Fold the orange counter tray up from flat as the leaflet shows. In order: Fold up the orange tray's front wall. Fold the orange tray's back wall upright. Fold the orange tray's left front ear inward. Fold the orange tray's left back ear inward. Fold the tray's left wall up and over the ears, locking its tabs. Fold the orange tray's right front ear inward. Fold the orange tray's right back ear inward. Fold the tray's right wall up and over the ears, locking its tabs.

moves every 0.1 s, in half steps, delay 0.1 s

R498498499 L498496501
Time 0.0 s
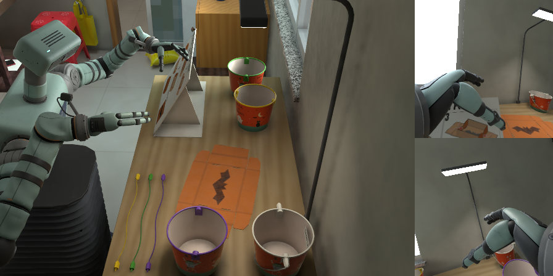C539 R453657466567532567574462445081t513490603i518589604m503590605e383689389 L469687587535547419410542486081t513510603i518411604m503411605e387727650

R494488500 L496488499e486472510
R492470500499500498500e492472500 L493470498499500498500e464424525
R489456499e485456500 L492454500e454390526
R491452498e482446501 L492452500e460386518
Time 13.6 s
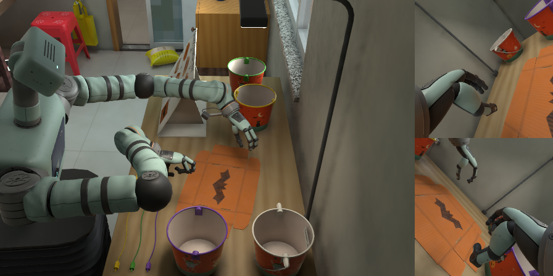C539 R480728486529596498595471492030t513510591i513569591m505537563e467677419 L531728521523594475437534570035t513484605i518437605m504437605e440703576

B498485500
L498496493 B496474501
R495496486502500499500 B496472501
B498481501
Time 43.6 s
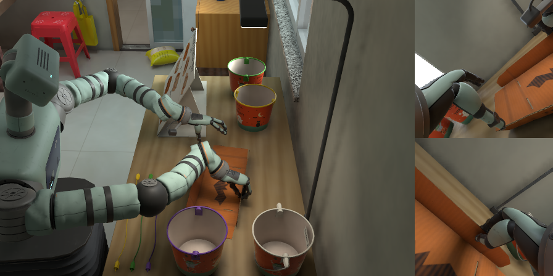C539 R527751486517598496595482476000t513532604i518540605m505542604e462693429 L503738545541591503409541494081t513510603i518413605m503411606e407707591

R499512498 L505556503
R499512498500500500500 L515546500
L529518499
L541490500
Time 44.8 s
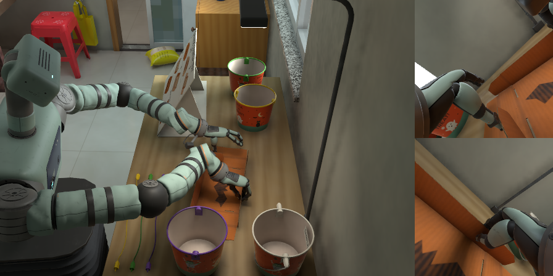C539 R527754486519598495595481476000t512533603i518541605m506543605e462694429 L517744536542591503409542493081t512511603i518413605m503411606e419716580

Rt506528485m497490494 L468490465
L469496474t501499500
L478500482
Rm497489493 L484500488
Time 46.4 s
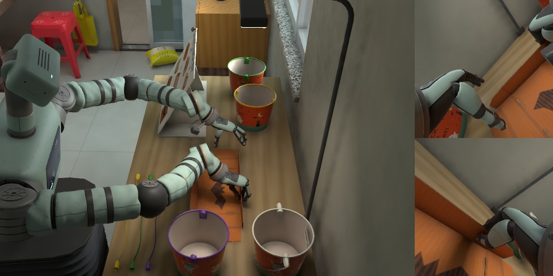C539 R527753486519598496595481476000t510532603i518539605m501543604e462694429 L520736534514599502401514506081t513511603i518413605m503411606e430705577

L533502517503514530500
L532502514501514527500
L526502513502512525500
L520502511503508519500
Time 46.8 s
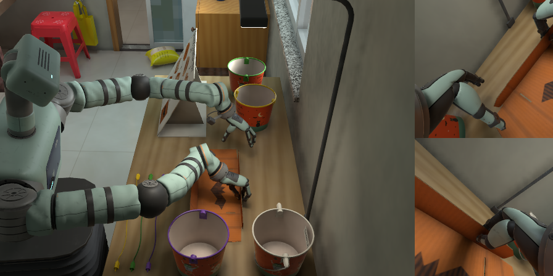C539 R527753486519598496595481476000t510532603i518539605m501543604e462694429 L527738538490600503402490517081t513511603i518413605m503411606e439700567

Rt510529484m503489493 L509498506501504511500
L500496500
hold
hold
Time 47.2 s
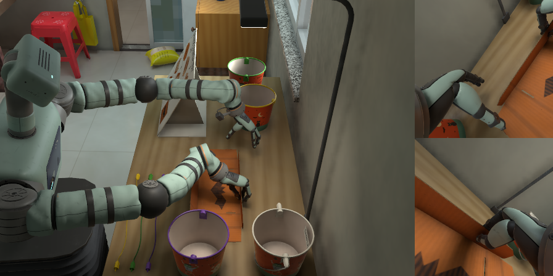C539 R527753486519598496595481476000t511532603i518539605m502543604e462694429 L529738540481598504404480522081t513511603i518413605m503411606e444697561

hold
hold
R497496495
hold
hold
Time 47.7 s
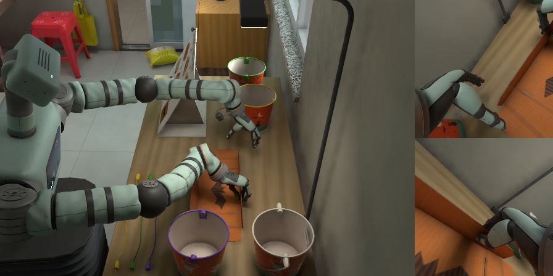C539 R527753486519598496595481476000t511532603i518539605m502543604e462694429 L529738540481598504404480521081t513511603i518413605m503411606e444697561

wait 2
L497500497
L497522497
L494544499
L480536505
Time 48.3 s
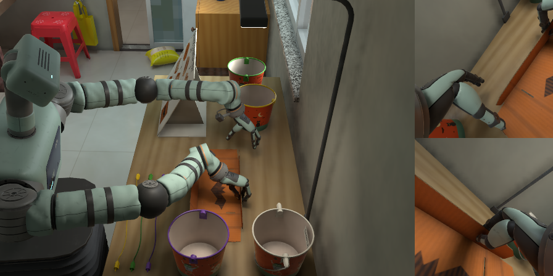C539 R527753486519598496595481476000t511532603i518539605m502543604e462694429 L529741540481598504404480521081t513511603i518413605m503411606e444698561

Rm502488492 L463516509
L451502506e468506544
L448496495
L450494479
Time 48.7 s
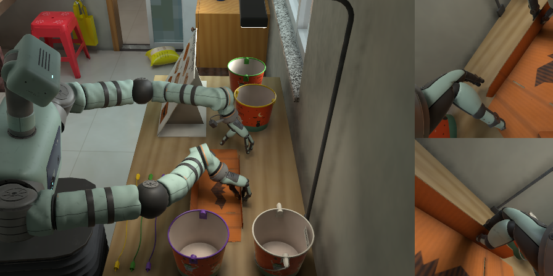C539 R527753486519598496595481476000t511533603i518539605m504543604e462694429 L523746541482598504404481521081t513511603i518413605m503411606e439702568

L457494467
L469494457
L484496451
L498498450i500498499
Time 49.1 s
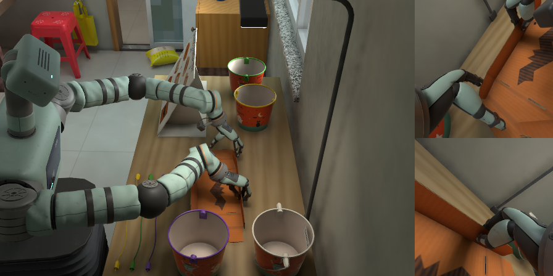C539 R527753486519598496595481476000t511533603i518539604m504543604e462694429 L514746535482598504404481521081t513511603i518412605m503411606e434702573

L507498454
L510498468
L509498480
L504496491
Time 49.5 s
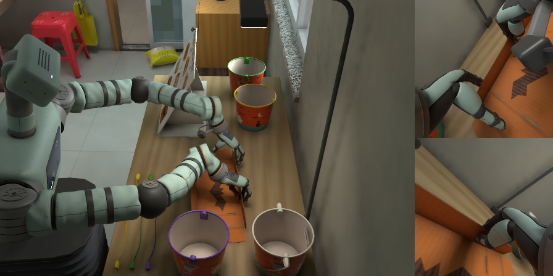C539 R527753486519598496595481477000t511533603i518539604m504544604e463694429 L515746526481598504404480521081t513511603i518413605m503411606e438703568

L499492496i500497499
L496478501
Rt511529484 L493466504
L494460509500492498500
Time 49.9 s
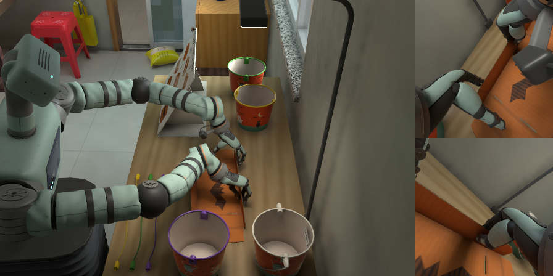C539 R527753486519598496595481476000t511533603i518539604m504544604e462694429 L516745525481598504404480521081t513511603i518412605m503411606e439702567

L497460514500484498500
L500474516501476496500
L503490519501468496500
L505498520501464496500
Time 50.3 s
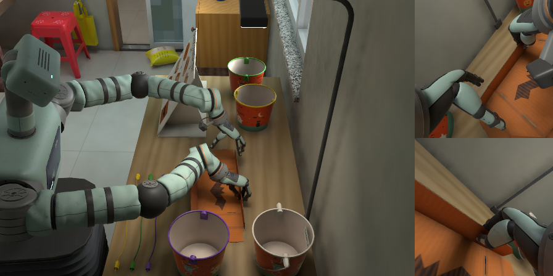C539 R527753486519598496595481476000t511533603i518539605m504543604e462694429 L516738528482598503402482510081t513511603i518411604m503411606e438698570

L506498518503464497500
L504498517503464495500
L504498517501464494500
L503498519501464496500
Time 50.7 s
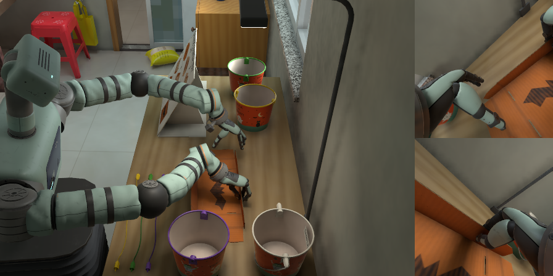C539 R527753486519598496595481476000t511533603i518539605m504543604e462694429 L517738533485599499403485482081t513511603i518411604m503411606e438697570

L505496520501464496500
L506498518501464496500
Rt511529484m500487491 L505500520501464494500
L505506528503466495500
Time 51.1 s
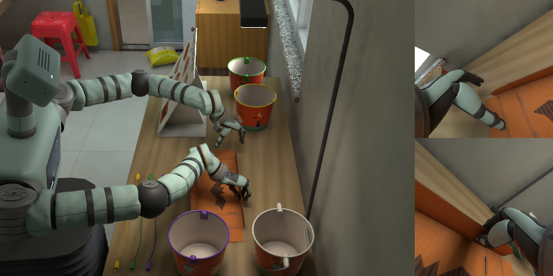C539 R527753486519598496595481476000t511533603i518539605m504543604e462694429 L519738538489599496411488456081t513511603i518411604m503411606e439696569

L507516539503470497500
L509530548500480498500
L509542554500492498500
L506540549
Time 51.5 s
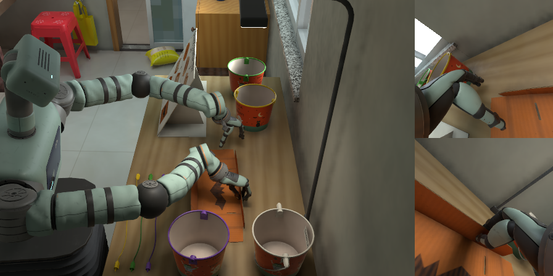C539 R527753486519598496595481476000t512532603i518539605m505543604e462694429 L521743546493600494422491438081t513511603i518411604m503411606e439698569

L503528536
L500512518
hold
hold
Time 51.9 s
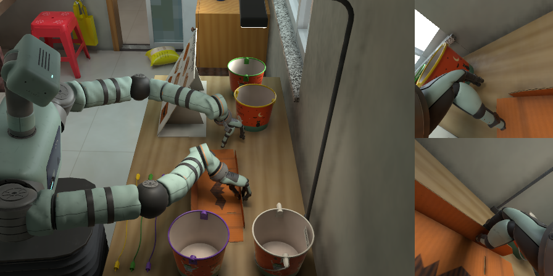C539 R527753486519598495595481476000t512532603i518539605m505543604e462694429 L523750555493600495423491437081t513511603i518411604m503411606e437701570

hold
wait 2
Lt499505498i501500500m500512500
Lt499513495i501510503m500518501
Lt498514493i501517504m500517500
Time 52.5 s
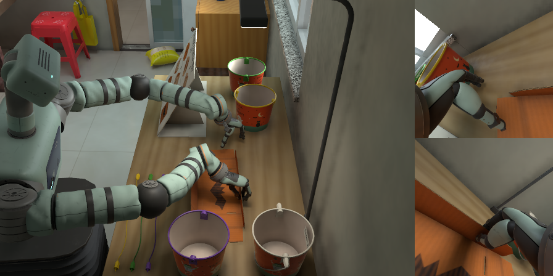C539 R527753486519598496595481476000t512532603i518539605m505543604e462694429 L523750555493600495423491437081t513513602i518412605m503417606e437701570

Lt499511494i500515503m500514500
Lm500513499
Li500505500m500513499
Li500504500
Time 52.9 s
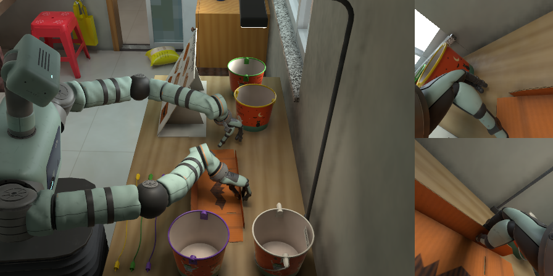C539 R527753486519598496595481476000t512532603i518539605m505543604e462694429 L523750554493600495423491437080t511525596i518429608m503436606e437701570

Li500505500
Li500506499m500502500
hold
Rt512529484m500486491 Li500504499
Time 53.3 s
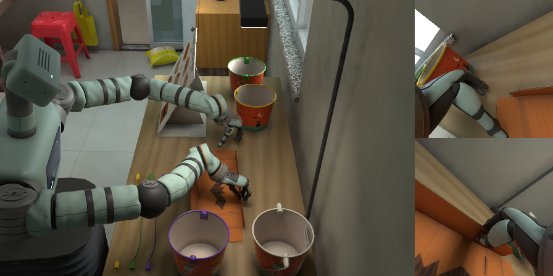C539 R527753486519598496595481476000t512532603i518539605m505543604e462694429 L523750554493600495423491437074t511526596i518436608m503443605e437701570

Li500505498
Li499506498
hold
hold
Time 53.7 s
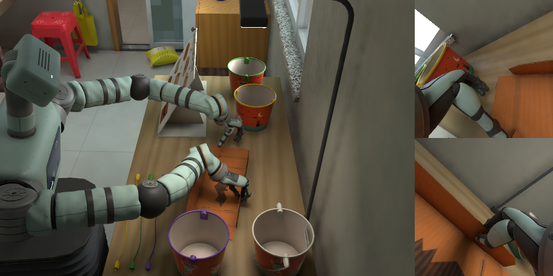C539 R527753486519598496595481476000t514532604i518540605m503541603e462694429 L523750554493600495423491437070t511526596i518442606m503443605e437701570

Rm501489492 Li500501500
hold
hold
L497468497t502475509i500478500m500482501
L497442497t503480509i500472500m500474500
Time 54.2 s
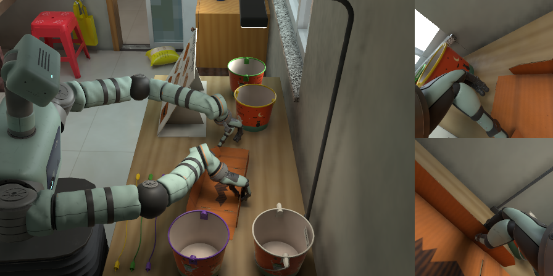C539 R527753486519598496595481476000t514532604i518540605m505542603e462694429 L523750554493600495423491437070t511526596i518443605m503443605e437701570

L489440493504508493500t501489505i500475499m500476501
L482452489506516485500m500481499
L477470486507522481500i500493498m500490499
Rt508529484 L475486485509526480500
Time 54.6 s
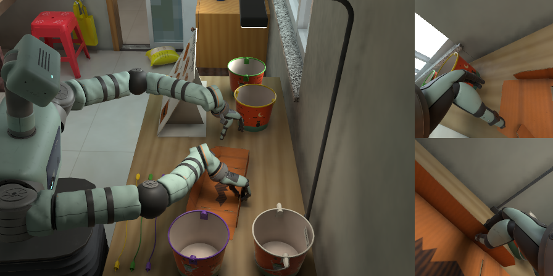C539 R527753486519598496595481476000t514532604i518540605m505542603e462694429 L521739553499600497419498442081t513509604i518415605m503416607e434697574

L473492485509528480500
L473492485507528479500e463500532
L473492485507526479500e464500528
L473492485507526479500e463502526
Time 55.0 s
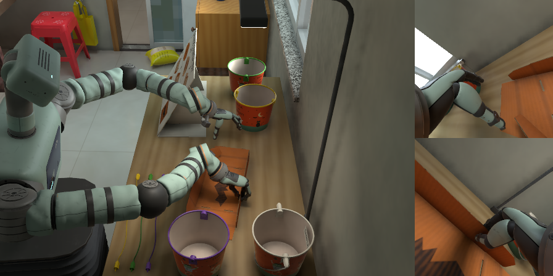C539 R527753486519598495595481476000t514532604i518540605m505541603e462694429 L516737551515599503409515460081t513510603i518411604m503411605e426697582

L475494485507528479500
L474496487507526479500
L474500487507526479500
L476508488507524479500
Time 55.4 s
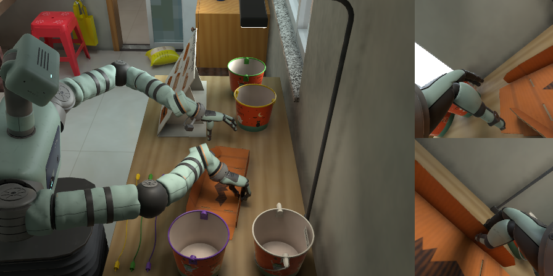C539 R527753486519598496595481476000t514532604i518540605m505541603e462694429 L511736548532595504407532480081t513510603i518411604m503411605e417697588

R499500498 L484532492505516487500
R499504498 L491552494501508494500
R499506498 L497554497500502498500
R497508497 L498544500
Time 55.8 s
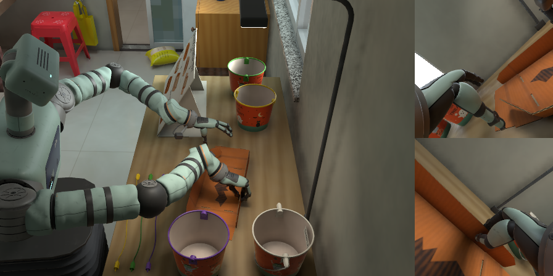C539 R527754486519598495595481476000t514532604i518540605m505541603e462694429 L508743546542591503410542494081t513510603i518411604m503411605e411702590

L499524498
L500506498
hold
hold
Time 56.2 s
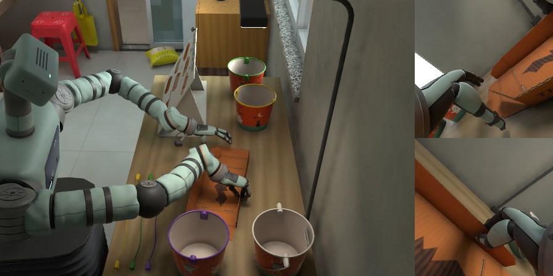C539 R526754486519598496595480476000t514533603i518540605m505542603e462695429 L508750546542591503410542494081t513510603i518411604m503411605e411707589

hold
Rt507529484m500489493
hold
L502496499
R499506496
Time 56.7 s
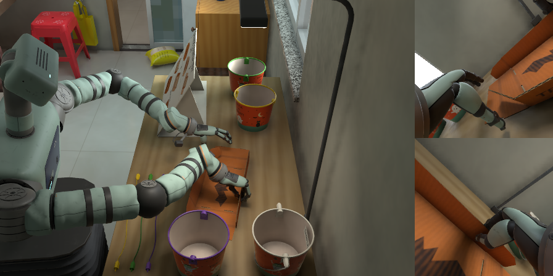C539 R526754486519598496595480476000t513533603i518540605m503542603e462695429 L508750547542591503410542494081t513510603i518411604m503411605e411707589

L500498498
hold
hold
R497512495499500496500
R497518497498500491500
